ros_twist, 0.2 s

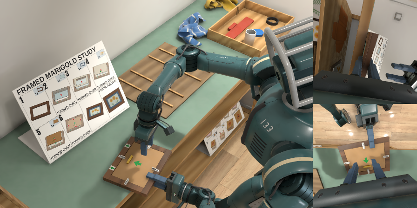R 461 -75 921, 0 0 -100, 33 94 0, 40. L 444 -28 809, 92 -38 -1, 1 0 100, 16. Base. Camera 424 964 2073, 1 -74 -67, -100 -5 4

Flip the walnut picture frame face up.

right_twist: {linear: {x: -0.020, y: -0.060, z: 0.037}, angular: {x: 0.00, y: 0.00, z: 0.00}}
right_gripper: {position: 0.040}
left_twist: {linear: {x: 0.000, y: 0.000, z: 0.000}, angular: {x: 0.00, y: 0.00, z: 0.00}}
left_gripper: {position: 0.000}
cmd_vel: {linear: {x: 0.000, y: 0.000}, angular: {z: 0.00}}
